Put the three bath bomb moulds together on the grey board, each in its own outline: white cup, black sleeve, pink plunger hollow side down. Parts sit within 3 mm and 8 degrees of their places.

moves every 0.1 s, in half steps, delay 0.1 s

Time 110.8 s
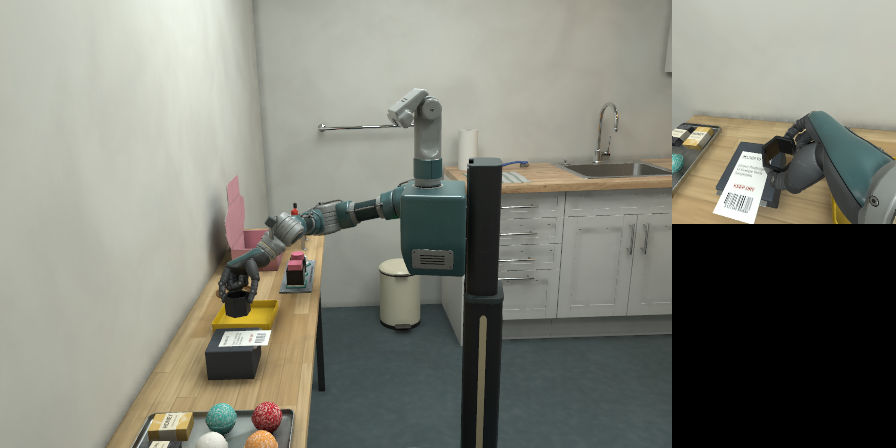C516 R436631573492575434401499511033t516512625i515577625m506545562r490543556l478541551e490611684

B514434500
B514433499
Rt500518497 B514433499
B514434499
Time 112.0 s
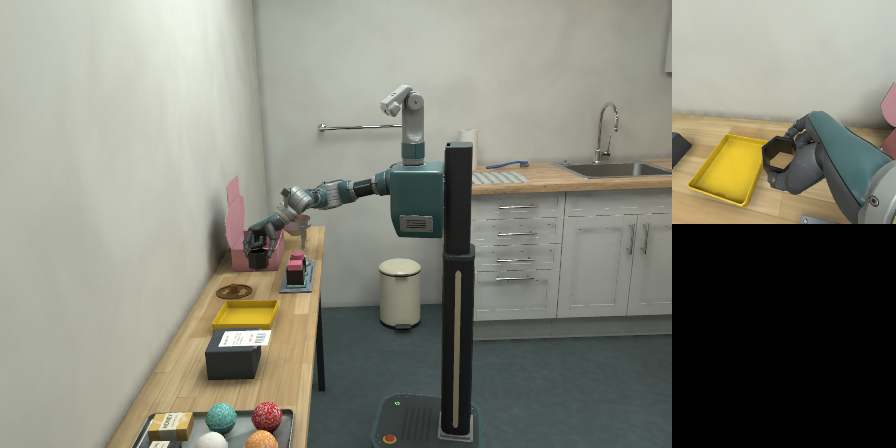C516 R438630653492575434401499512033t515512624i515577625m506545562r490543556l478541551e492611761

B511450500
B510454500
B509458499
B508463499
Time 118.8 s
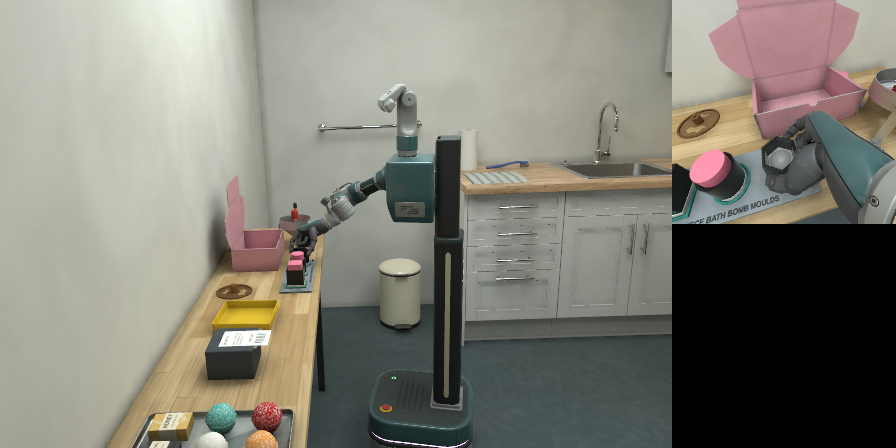C516 R465652721466575443414500551044t516506624i515585626m506544564r490542558l478541552e507628817

R504404515500496500500m500500506e483448514
R500394528500494500500m500500506r500500503l500500503e491438530
R494398544500494500500r500500502l500500502e505438547
R487410563500494500500r500500502l500500502e527440564
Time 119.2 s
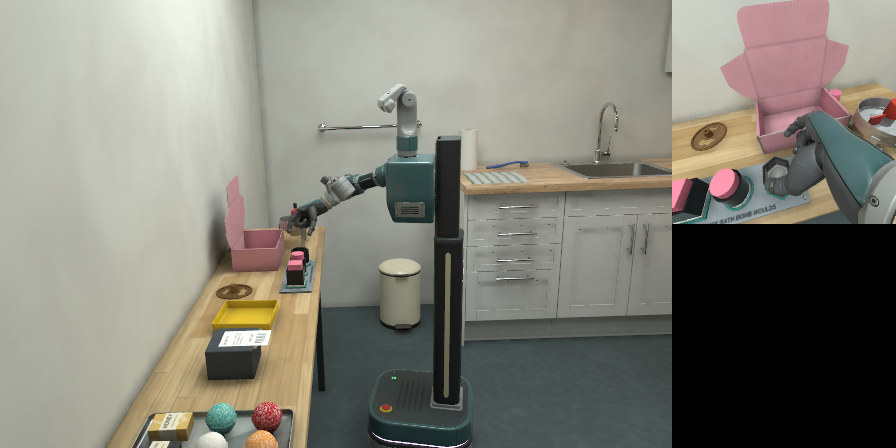C516 R465632726467575442413500549049t515503624i515590625m506544572r490541563l478540557e504618820

R480428579500494500500m500500501e550452583
R473448593500492500500r500500502e572464591
R468466599500492500500e587474589
R463478603501492502500e592480580
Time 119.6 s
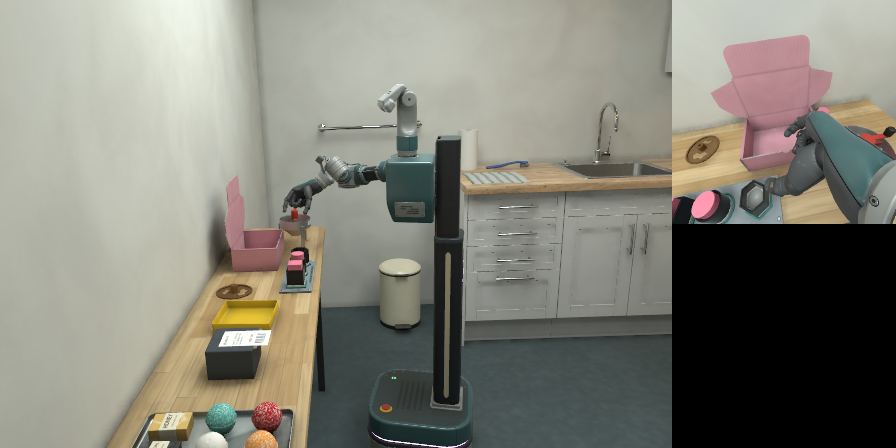C516 R460619743471575441411500545049t515503624i515590625m506544574r490541566l478539559e513608836

R458486602500492503500e589484564
R452488599498492501500
R445488597500492500500
R439490592500492500500
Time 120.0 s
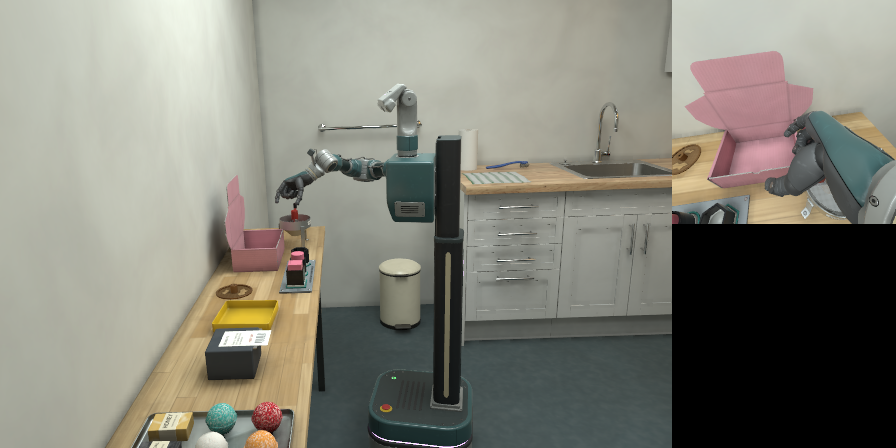C516 R451615765474574438408500539049t515503624i515590625m506544574r490541566l478539559e531604850

R429488587500492500500
R424488581501492502500
R420488576501492502500
R416492572501492502500
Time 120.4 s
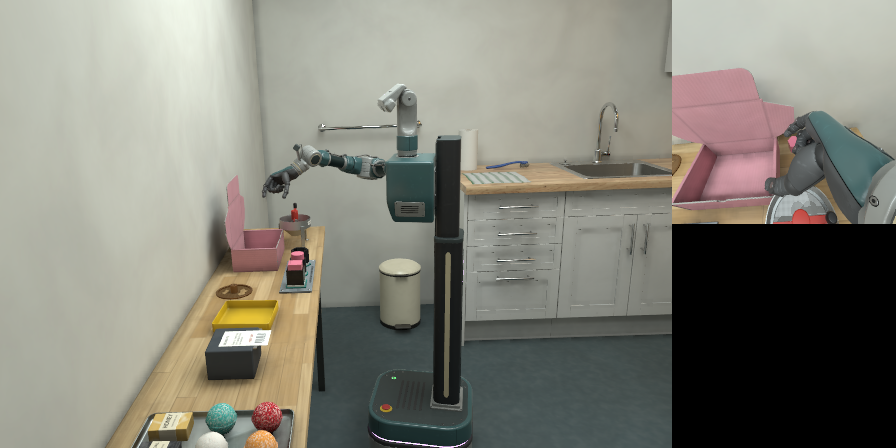C516 R436613783478574437406500533049t515503624i515590625m506544574r490541566l478539559e535602852

R413500567500492500500
R413520558500492500500e456502474
R420546548501494502500e455514470
R434572533501494502500e462528469
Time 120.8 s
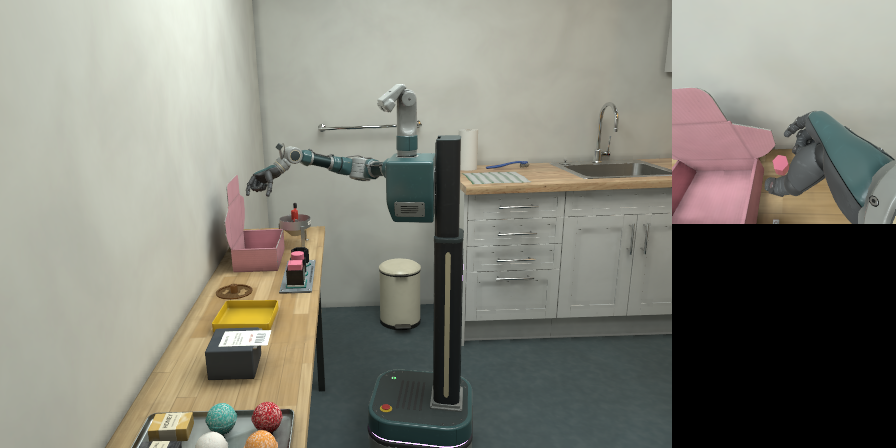C516 R417615797482574435404501527049t515503624i515590625m506544574r490541566l478539559e527602848

R452594514501494502500
R472604497503496500500
R487606487503496500500
R496590485
